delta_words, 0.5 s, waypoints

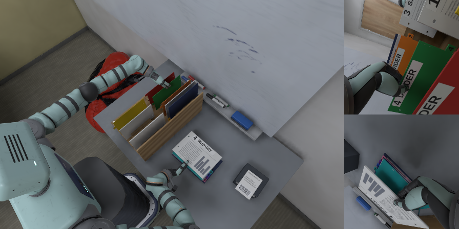R -5 1041 253, 73 -10 67, 9 99 5, 0, tips 14 33 104, 18 43 106, 2 44 105. L -102 956 658, 51 86 4, -64 35 69, 0, tips 13 -33 104, 17 -43 105, 3 -45 105. Base. Camera 1872, -7 89 45, 100 8 0

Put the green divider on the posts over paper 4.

R up 1 ccw 1t506531483i497478489m501496498 L up 12 tipaway 3 tipleft 2t502485494i499509496m501507497 B500500500
